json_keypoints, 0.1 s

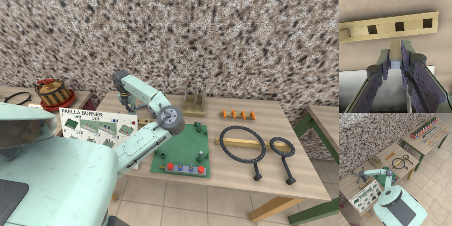R 662 16 132, 0 0 -100, -10 -100 0, 15. Base. Camera 62 -330 785, 68 13 -72, 15 -99 -3
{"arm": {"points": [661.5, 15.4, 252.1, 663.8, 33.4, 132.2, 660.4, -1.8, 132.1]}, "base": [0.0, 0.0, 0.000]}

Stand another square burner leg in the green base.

{"arm": {"points": [638.5, -33.6, 252.1, 640.1, -23.4, 132.2, 636.0, -43.0, 132.1]}, "base": [-0.2, -0.1, 0.000]}
